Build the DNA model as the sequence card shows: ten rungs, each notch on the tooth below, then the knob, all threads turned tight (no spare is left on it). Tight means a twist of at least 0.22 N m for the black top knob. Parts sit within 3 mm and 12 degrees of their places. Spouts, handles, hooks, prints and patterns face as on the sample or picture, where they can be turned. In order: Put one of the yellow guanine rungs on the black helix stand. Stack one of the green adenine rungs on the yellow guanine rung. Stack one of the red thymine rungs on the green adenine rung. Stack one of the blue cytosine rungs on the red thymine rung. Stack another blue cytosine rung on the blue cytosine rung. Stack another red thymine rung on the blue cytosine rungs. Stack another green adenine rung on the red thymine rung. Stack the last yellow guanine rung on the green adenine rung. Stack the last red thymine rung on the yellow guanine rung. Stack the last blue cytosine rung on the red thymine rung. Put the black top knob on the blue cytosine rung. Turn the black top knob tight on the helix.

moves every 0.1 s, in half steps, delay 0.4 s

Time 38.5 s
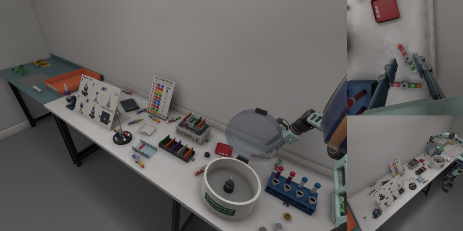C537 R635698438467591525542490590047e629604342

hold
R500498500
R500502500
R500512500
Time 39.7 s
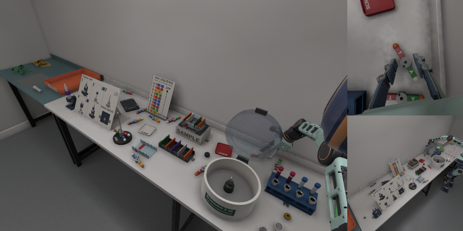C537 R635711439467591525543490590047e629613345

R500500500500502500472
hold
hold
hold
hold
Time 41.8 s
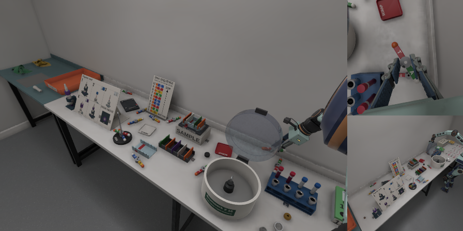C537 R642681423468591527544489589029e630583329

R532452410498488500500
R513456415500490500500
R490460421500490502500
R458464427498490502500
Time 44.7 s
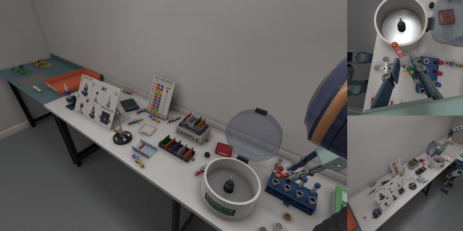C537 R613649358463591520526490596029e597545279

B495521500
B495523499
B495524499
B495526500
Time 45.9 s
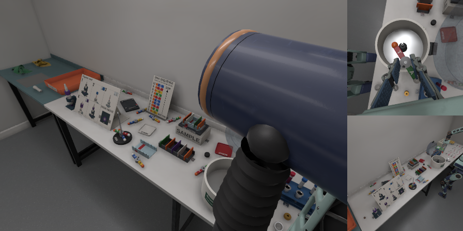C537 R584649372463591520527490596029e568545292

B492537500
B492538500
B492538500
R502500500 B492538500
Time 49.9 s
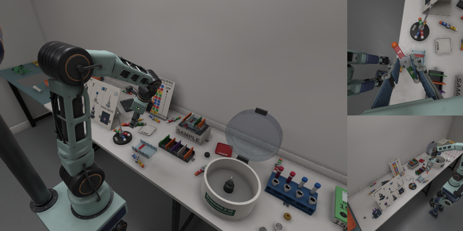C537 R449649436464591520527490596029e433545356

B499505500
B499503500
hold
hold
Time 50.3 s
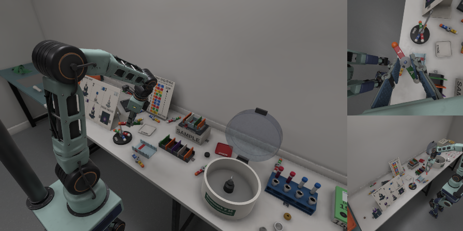C537 R446649437464591520527490596029e429545358

hold
hold
hold
R493498507
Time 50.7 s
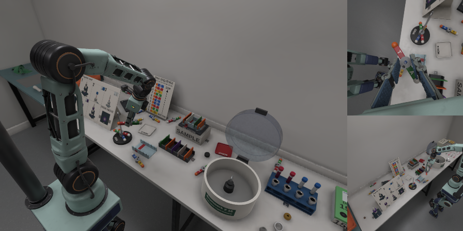C537 R445649438464591520527490596029e428545358

R483496517
R468494533500498500500
R457490547500494500500
R446484563500490500500
R438482572500488500500
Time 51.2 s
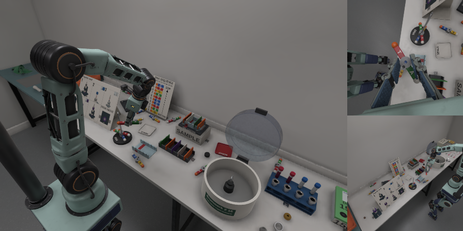C537 R442648440463591520527490596029e428545358

R435486580502488500500
R438490582502488500500
R438496584502488500500
R440506583502488500500
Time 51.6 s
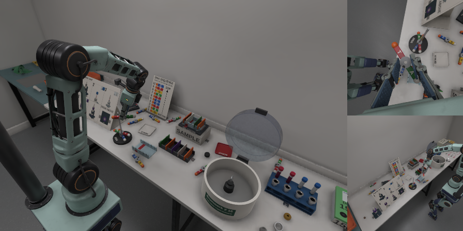C537 R432645452463591517520491597029e430546365

R451522568502490500500
R463534550502492502500
R479532529
R492524513
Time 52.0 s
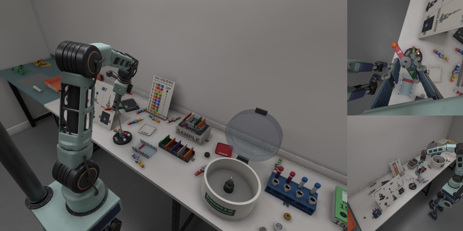C537 R417645472461591513510491599029e434551379

R500512502
hold
hold
hold
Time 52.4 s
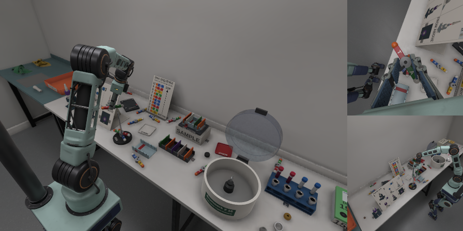C537 R413651478460591512508490599029e435555387

R510504500
R522510504
R527516507500502500500
R525520507
R516520503
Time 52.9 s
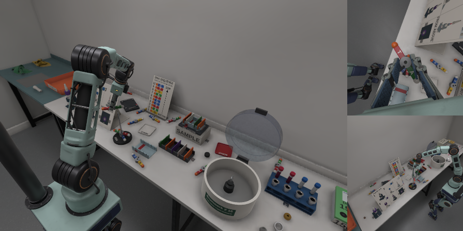C537 R413652478460591512508490599029e436556388

R506518501
R500516500
R498514500
hold
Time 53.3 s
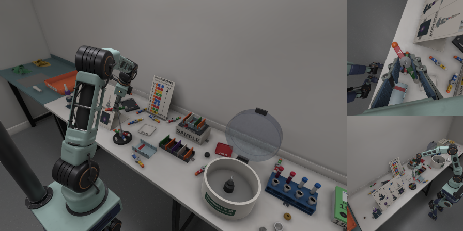C537 R418655479460591513509490599029e438557390

R500502500
hold
hold
R500512500
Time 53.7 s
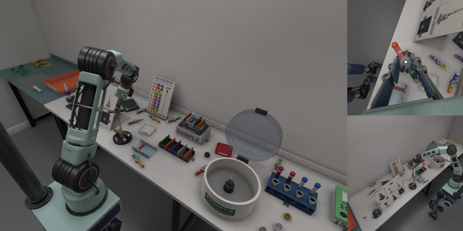C537 R418659479460591513509490599029e439558391

R500526500
R500550500
R500570498
R500584498
R500588498
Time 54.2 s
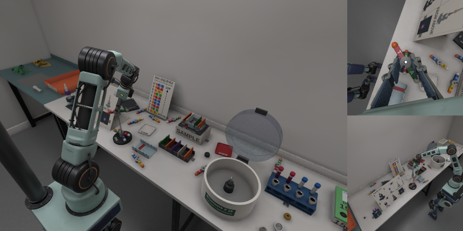C537 R418661479460591513509490599029e439559392

R500590498
R500588498e511536539
R500572498
R500554498
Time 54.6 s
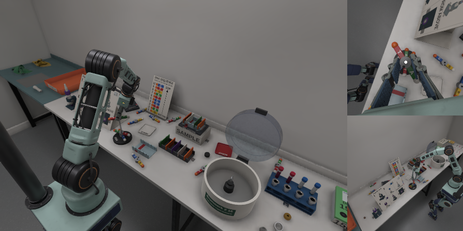C537 R418676479460591513509490599029e443564398

R500534498
R500520498
R500508498
hold
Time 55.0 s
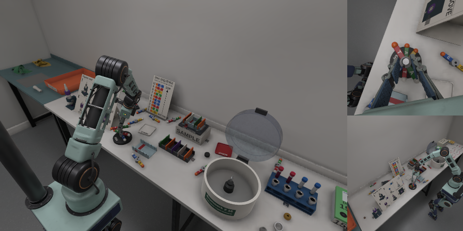C537 R418693479460591513509490599029e446571405

R500502498
hold
R500500500
hold
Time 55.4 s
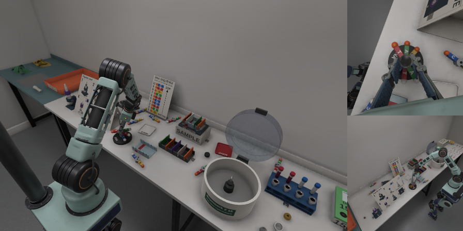C537 R418697479460591513509490599029e446573406

hold
hold
R500500500500500500518
hold
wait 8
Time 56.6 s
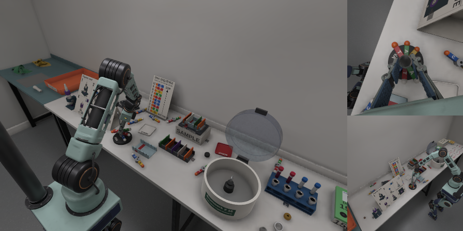C537 R419697479460591513509490599038e446573406

R502492498
R508482499
R526470501500502500500
R548464503498506498500
R574470507496514497500
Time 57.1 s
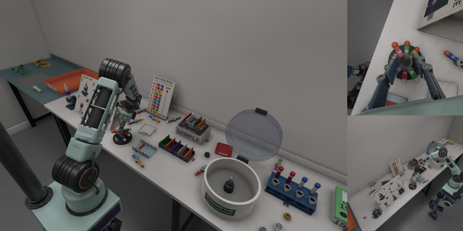C537 R419696479460591513509490599047e446572406

R592482510494522497500
R601494514494526497500
R603502516492526497500
R598510518492526497500
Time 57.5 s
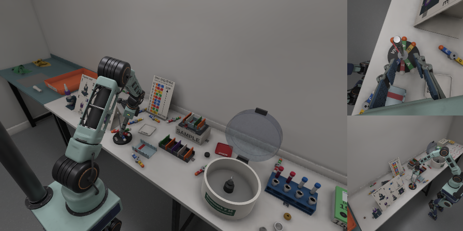C537 R428690480462592514514491599047e448570403

R600514518494526497500
R601516516494526497500
R595516515494524497500
R585514513494520497500
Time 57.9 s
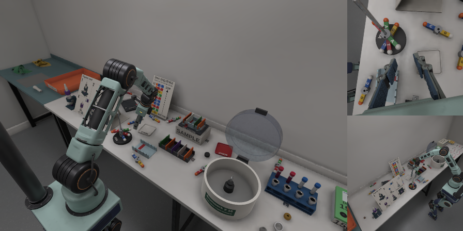C537 R450690483467593516533496594047e453573403

R574510509496516497500
R550506505498510498500
R530504501
R514502502
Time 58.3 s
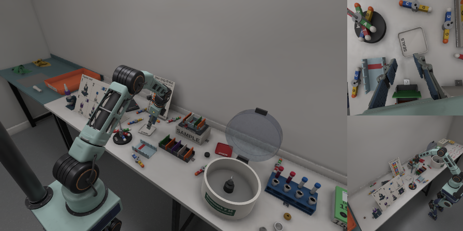C537 R471693486471594517549499587047e459581407

R504500501500500500500
hold
hold
hold
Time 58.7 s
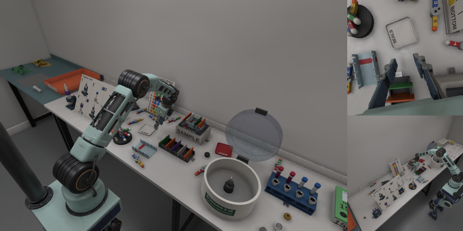C537 R479694487473595517552500585047e462584407

B500501500
B501503500
B501505500
B501507500
B502509500
B503511500
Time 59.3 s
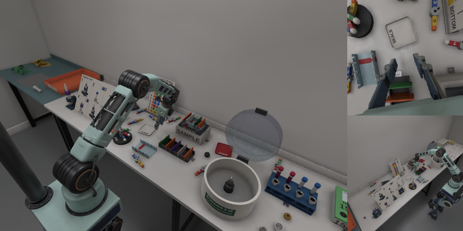C537 R478694487473595517552500585047e462584408

B503513500
B503515500
B503517500
B504519500
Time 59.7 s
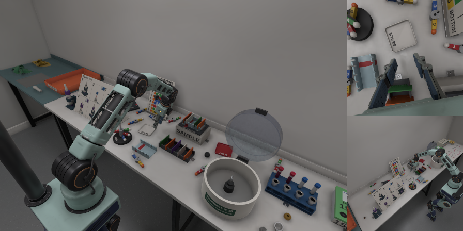C537 R476694491473595517552500585047e459584411

B505520500
B505522500
B505524500
B505525500
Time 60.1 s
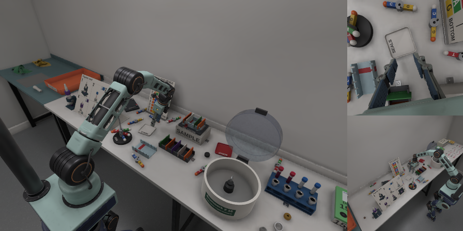C537 R470694497473595517552500585047e455584416

B506527500
B506529500
B506530500
B507532501
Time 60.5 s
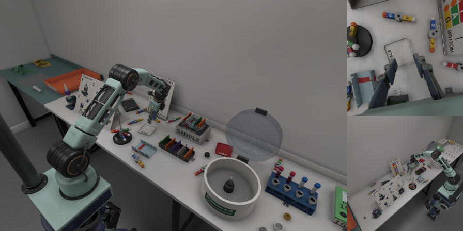C537 R464694505473595517552500585047e448584424

B507532501
B507534500
B507535500
B508535500
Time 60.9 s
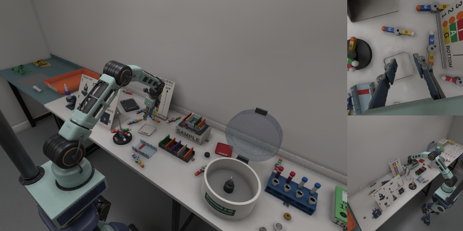C537 R456694514473595517552500585047e439584434

B508536500
B508538500
B508539500
B508539500
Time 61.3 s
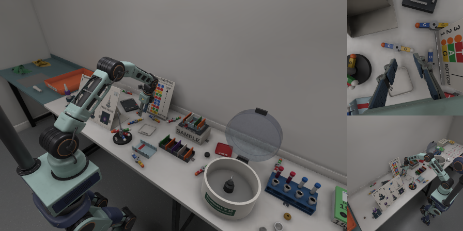C537 R444694527473595517552500585047e429584446

B509540500
B509540500
B509540500
B508540500
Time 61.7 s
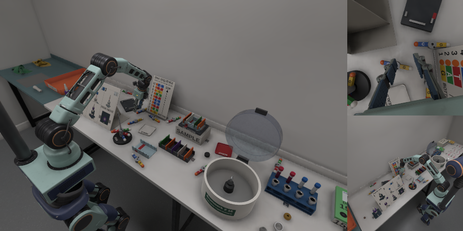C537 R433694540473595517552500585047e418584459

B508541500
B509541501
B509541501
B509540500
